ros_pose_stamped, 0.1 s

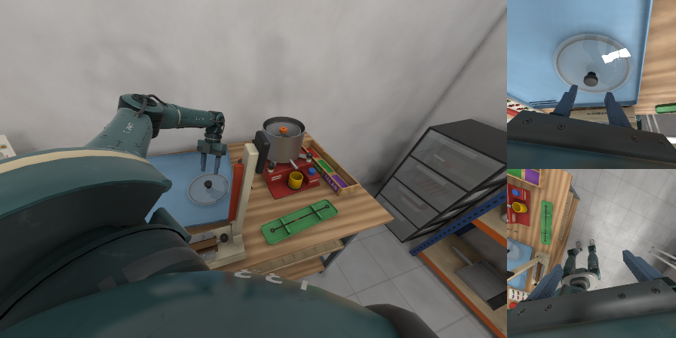R 369 -193 1387, 0 0 -100, 0 -100 0, 110. L 378 526 931, -47 -18 -87, 34 -94 1, 50. Base. Head 39 43. Camera 93 53 1420, 57 47 -68, 63 -77 0
right_pose: {position: {x: 0.3694, y: -0.1926, z: 1.3869}, orientation: {x: -1.000, y: 0.000, z: 0.000, w: 0.000}}
right_gripper: {position: 0.1100}
left_pose: {position: {x: 0.3780, y: 0.5263, z: 0.9309}, orientation: {x: 0.951, y: 0.166, z: -0.255, w: 0.049}}
left_gripper: {position: 0.0505}
base: {forward: 0.0000, left: 0.0000, turn_left: 0.000}
head: {pan: 0.687, tilt: 0.747}

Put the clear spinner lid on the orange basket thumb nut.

right_pose: {position: {x: 0.3695, y: -0.1926, z: 1.3868}, orientation: {x: -1.000, y: 0.000, z: 0.000, w: 0.000}}
left_pose: {position: {x: 0.3764, y: 0.5261, z: 0.9261}, orientation: {x: 0.951, y: 0.167, z: -0.256, w: 0.047}}
base: {forward: -0.0001, left: 0.0000, turn_left: 0.000}
head: {pan: 0.688, tilt: 0.747}
